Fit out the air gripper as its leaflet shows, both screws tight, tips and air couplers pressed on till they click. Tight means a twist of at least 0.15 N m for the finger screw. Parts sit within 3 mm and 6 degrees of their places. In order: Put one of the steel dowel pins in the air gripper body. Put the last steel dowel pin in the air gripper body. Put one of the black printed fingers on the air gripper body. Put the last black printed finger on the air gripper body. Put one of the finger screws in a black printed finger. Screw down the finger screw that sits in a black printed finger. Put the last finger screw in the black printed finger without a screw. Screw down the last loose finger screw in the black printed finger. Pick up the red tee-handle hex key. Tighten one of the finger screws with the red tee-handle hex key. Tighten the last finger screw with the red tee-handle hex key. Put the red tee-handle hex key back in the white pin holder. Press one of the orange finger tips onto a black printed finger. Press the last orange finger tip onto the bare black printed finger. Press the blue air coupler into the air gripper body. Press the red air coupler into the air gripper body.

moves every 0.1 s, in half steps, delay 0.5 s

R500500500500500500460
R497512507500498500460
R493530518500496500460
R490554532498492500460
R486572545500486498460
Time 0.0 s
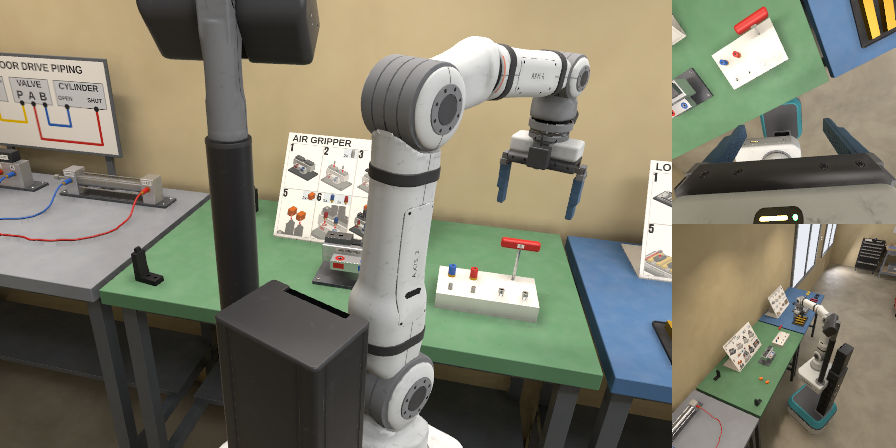C526 R589592463500600500580500441110e523531399

R484586554500482500460
R482590556500480500460
R482592558500480500460
R480592559502478500466
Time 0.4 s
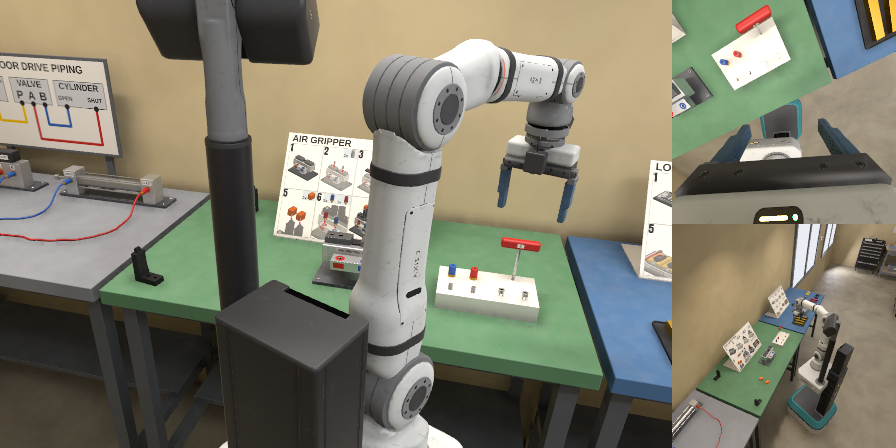C526 R589596465500600500581500442091e523531399

R480592557502478500500
R482592556502478500500
R482592556500480500500
R483588552500482500500
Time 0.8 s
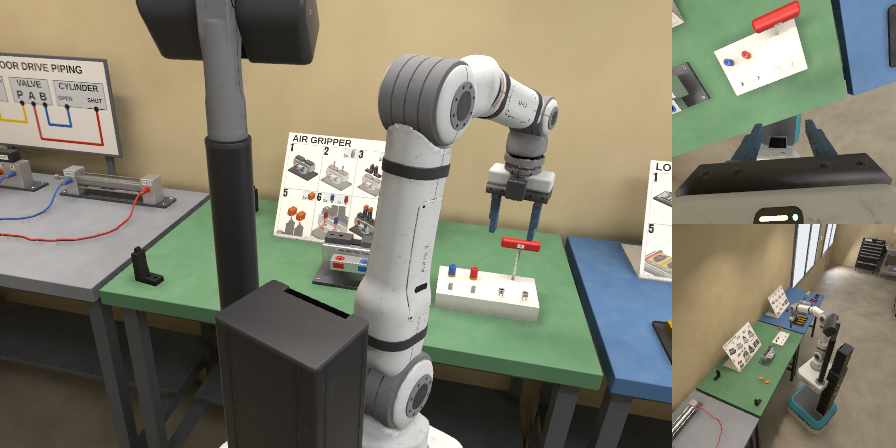C526 R585613475500600499588500453055e528532405

R487576539502488500500
R491558526502492500500
R496534513
R499516506
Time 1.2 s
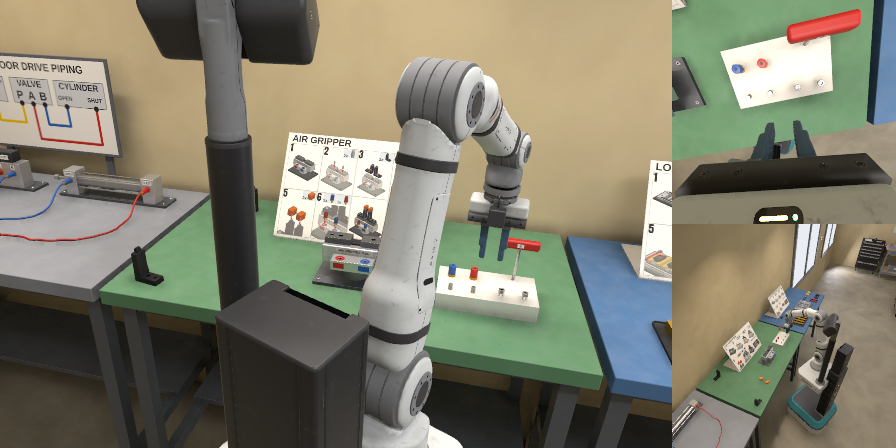C526 R581632487500600500594500467026e534534416

R500504500
hold
R500498500500498500500
hold
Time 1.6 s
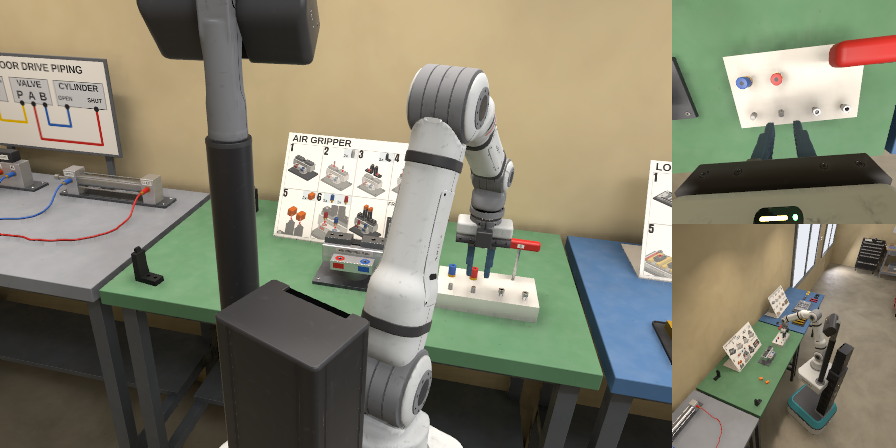C526 R579647494500600499597499474026e539537427

hold
hold
R498510502
R497522507500498500500
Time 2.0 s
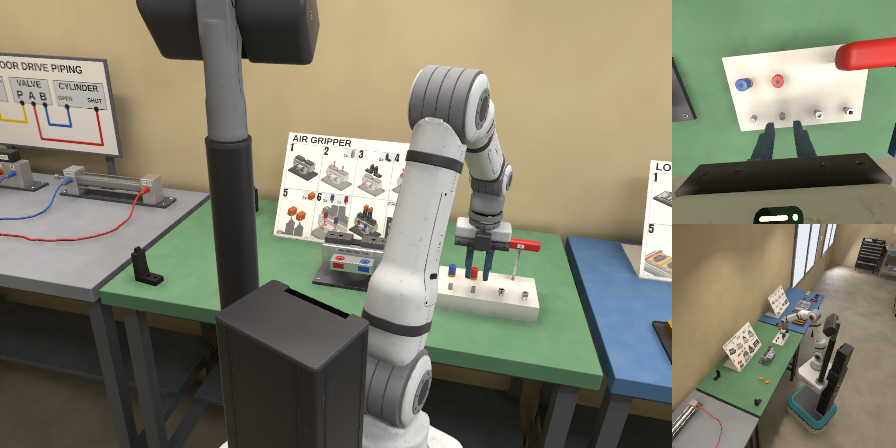C526 R579648495501600500597499475026e539538428

R497532507
R498532502
R500528500
R500524498
R500516500
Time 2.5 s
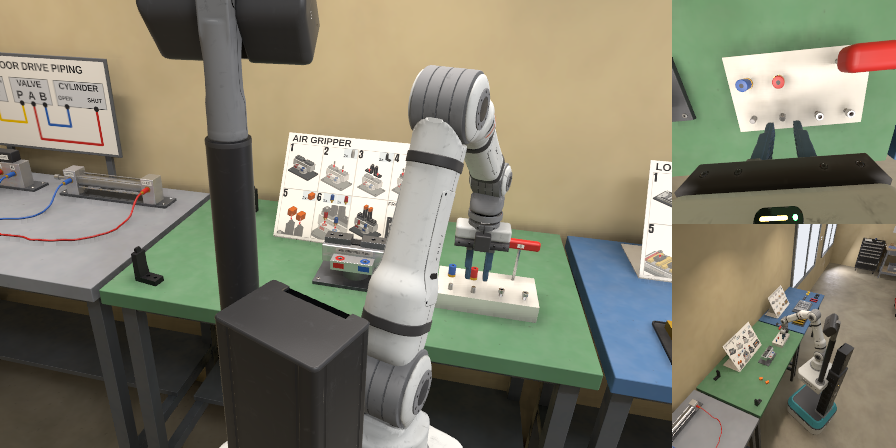C526 R579649495500600500597499475026e540538429

hold
hold
R500498500500500500474
hold
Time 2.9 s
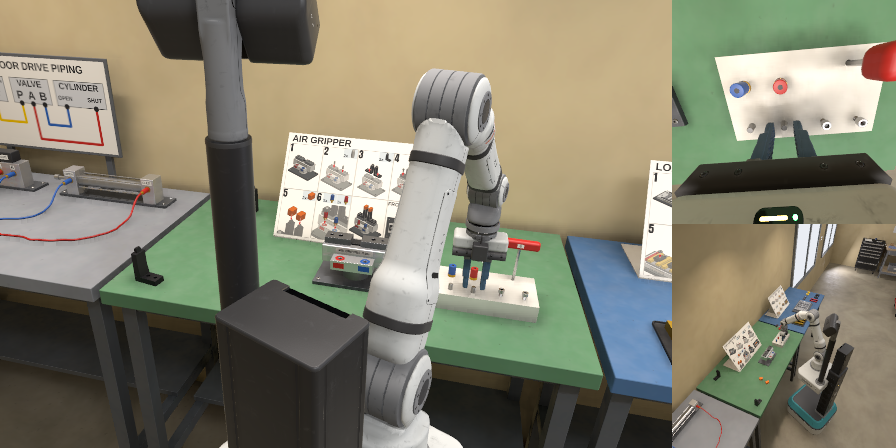C526 R578655496500600499597499476026e541540432

hold
hold
hold
hold
hold
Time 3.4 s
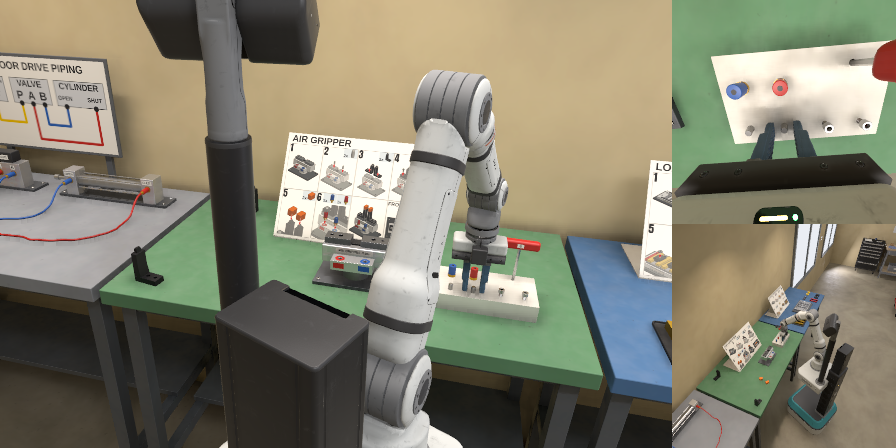C526 R578657496500600499597499476026e542540433

hold
R500482500
R496464501
R479446508
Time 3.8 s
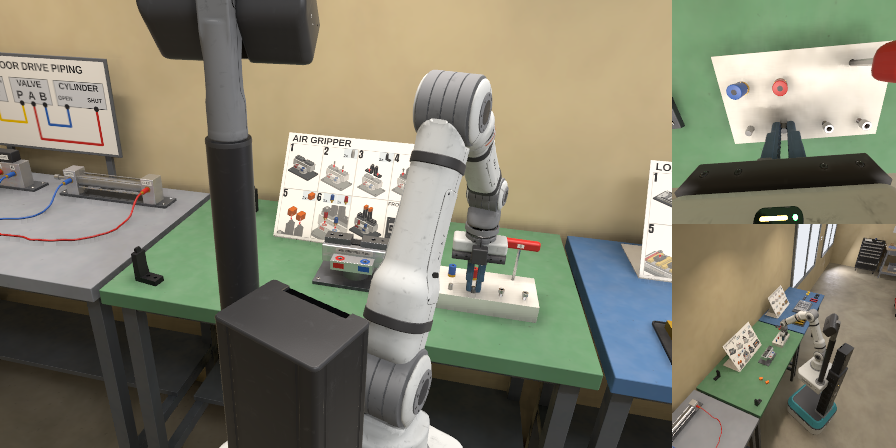C526 R578656496500600499597499476009e542540433

R461440518
R439438532
R422442541
R411450545
R409456546
R407460546
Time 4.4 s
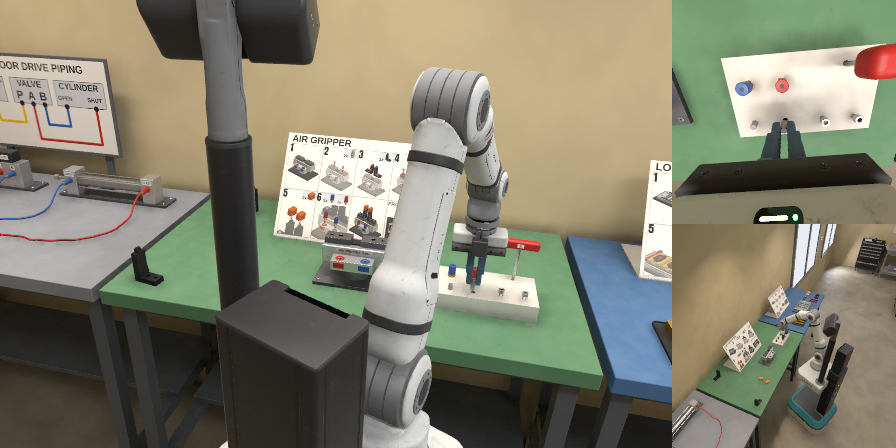C526 R577650496500600500597499476009e540539430

R407464546
R405470548
R405474548
R405482548502500502500
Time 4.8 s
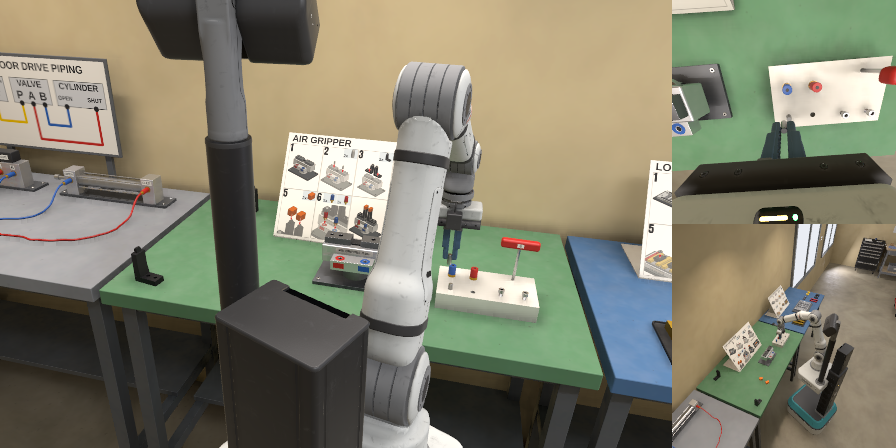C526 R562639504501600499597499476009e533537428

R410490543
R431506533
R455516523
R479516510
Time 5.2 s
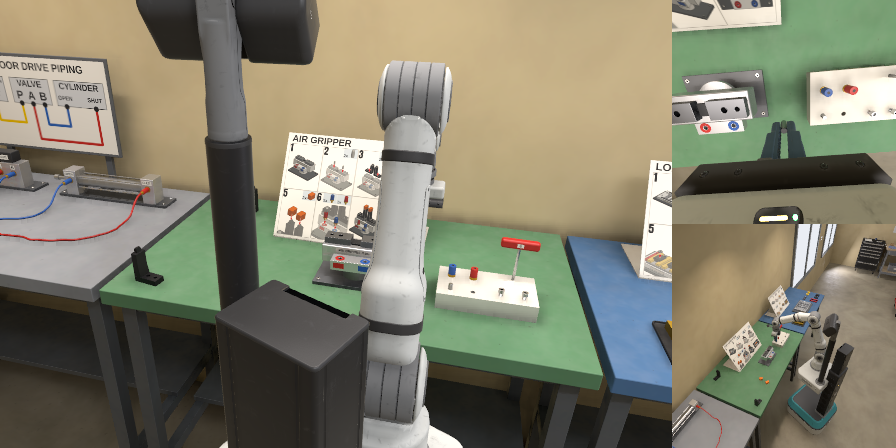C526 R543631513501600499597499476009e527537430

hold
R500500500
hold
hold
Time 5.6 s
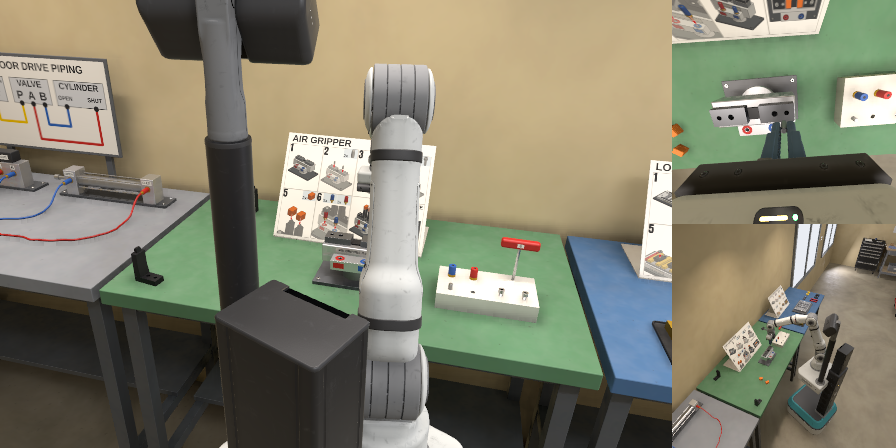C526 R526629522501600500597499476009e522538435

hold
hold
R502512500
R502522502500502500500
R502524502
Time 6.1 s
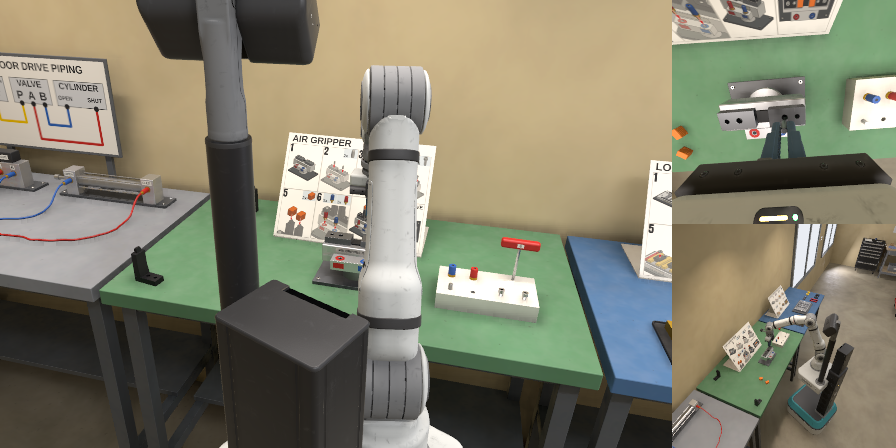C526 R523631523500600500597500476009e522539437

R500518500
R500512498
R500510500
R500506500
R500504500
hold
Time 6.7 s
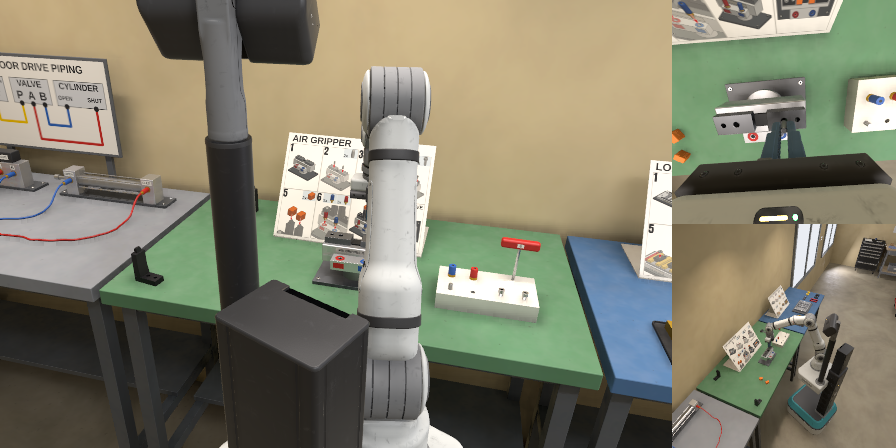C526 R524635523500600500597500475009e522540438

hold
R500506500
R500514500
R500514500
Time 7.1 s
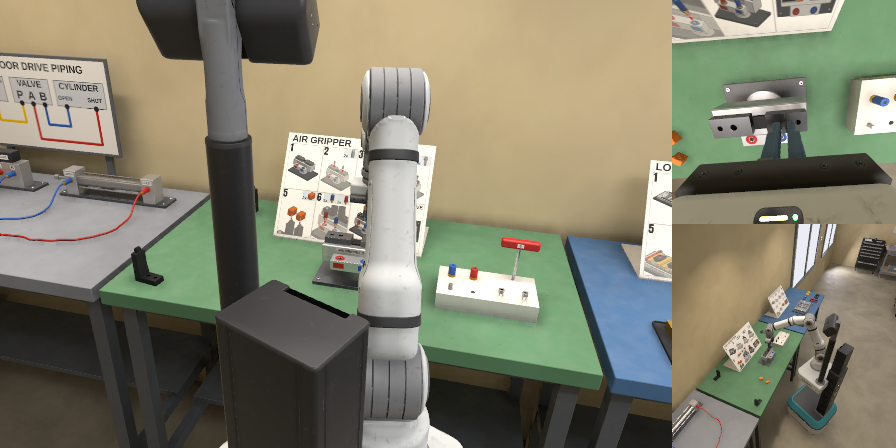C526 R524637523500600500597500475009e522540439

R500508500
hold
hold
hold
R500500500500500500514
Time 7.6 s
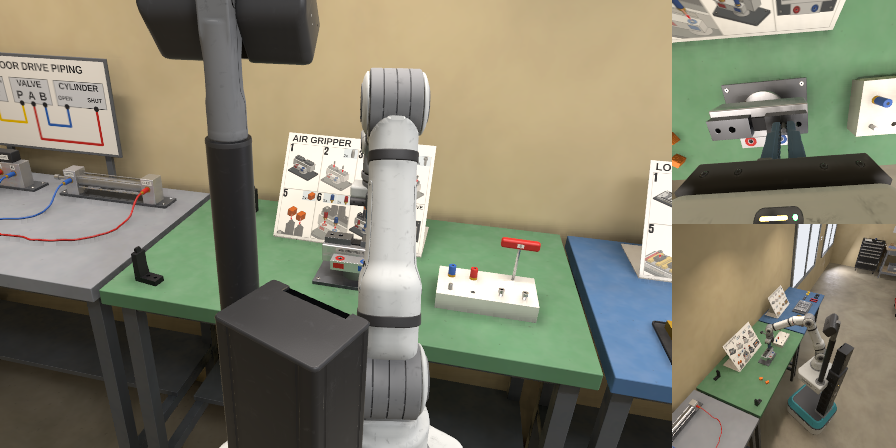C526 R524639523500600500597500475009e522540439

hold
hold
hold
hold
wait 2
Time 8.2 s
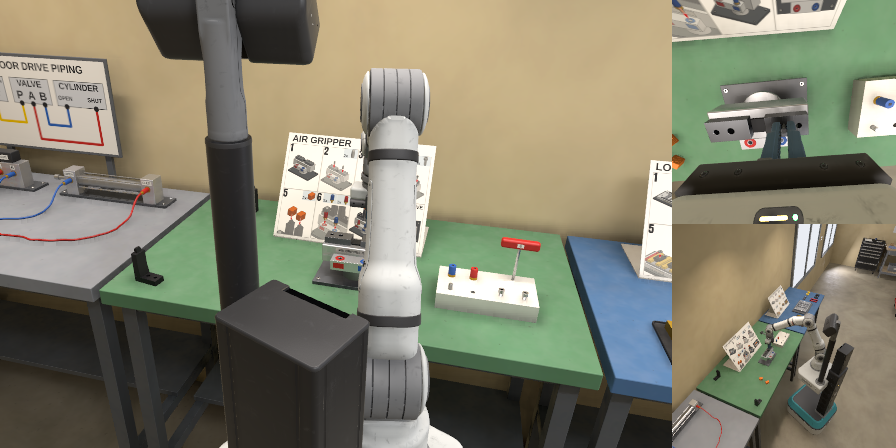C526 R524639523500600500597500475009e522541440

hold
R504478497500500500503
R509460494
R523458483
R542474474
R563492466
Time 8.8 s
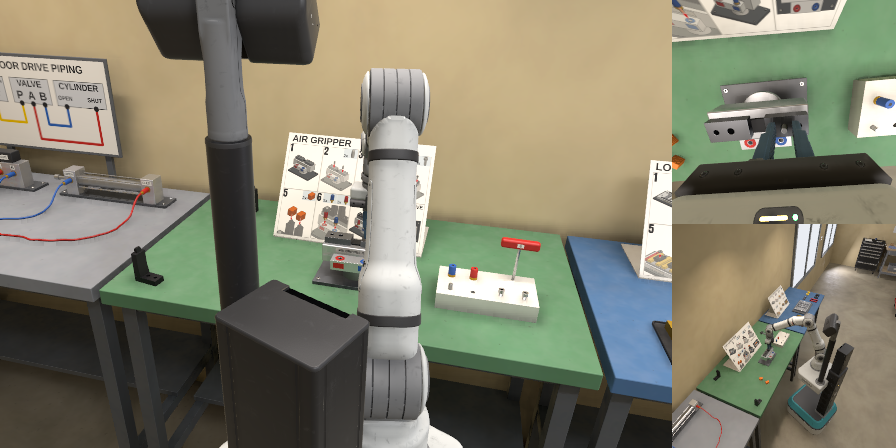C526 R524639523500600500597500475023e522541440

R577508457
R583522452
R584532450
R584538450500498500500
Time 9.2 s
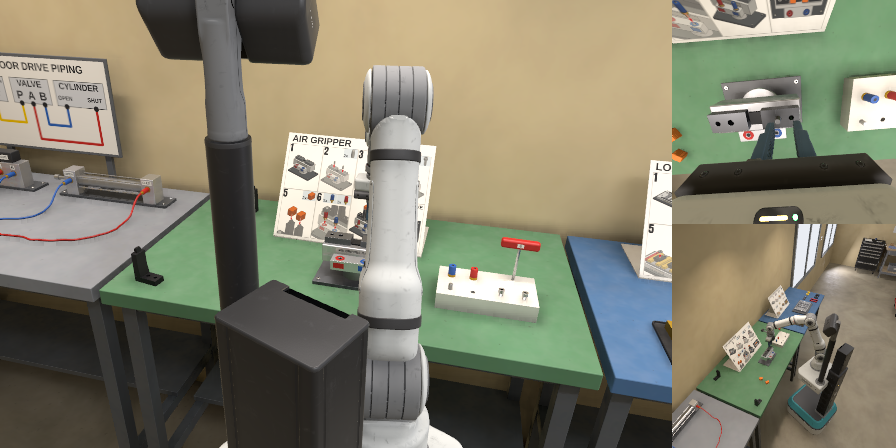C526 R527633521500600500597500475026e522539436

R585544452
R581550452
R575554455498500498500
R558554465
